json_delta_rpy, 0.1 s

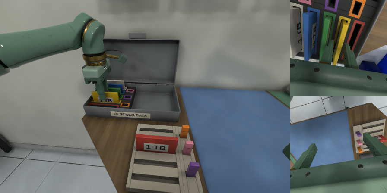R 377 -165 231, 0 0 -100, 0 100 0, 110. L 681 200 64, 0 -1 -100, -100 -2 0, 24. Base. Head 6 34. Camera 318 9 315, 82 8 -56, 10 -100 0

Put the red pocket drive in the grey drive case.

{"left": {"position": {"x": -0.1, "y": -0.1, "z": 5.6}, "rotation": {"roll": 0.0, "pitch": 0.0, "yaw": -0.3}}}
